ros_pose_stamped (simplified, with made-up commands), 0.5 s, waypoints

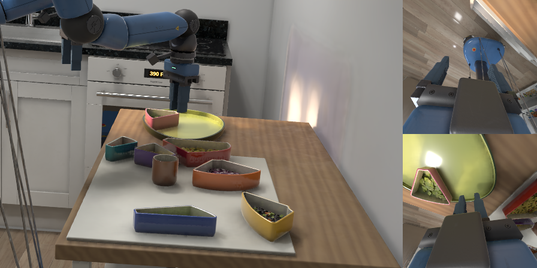R 518 -61 91, 0 1 -100, 26 -97 -1, 22. L 300 235 155, 0 0 -100, 0 -100 0, 94. Base. Camera -207 -1668 505, 43 86 -27, 90 -43 8
right_pose: {position: {x: 0.5179, y: -0.0614, z: 0.0910}, orientation: {x: -0.991, y: -0.132, z: 0.000, w: 0.006}}
right_gripper: {position: 0.0220}
left_pose: {position: {x: 0.3001, y: 0.2346, z: 0.1555}, orientation: {x: 1.000, y: 0.000, z: 0.000, w: 0.000}}
left_gripper: {position: 0.0940}
base: {forward: 0.0000, left: 0.0000, turn_left: 0.000}

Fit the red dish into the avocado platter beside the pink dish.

right_pose: {position: {x: 0.5047, y: -0.2184, z: 0.0850}, orientation: {x: -0.985, y: 0.175, z: 0.001, w: -0.001}}
left_pose: {position: {x: 0.3003, y: 0.2348, z: 0.1554}, orientation: {x: 1.000, y: 0.000, z: 0.000, w: 0.000}}
base: {forward: -0.0001, left: 0.0001, turn_left: 0.000}
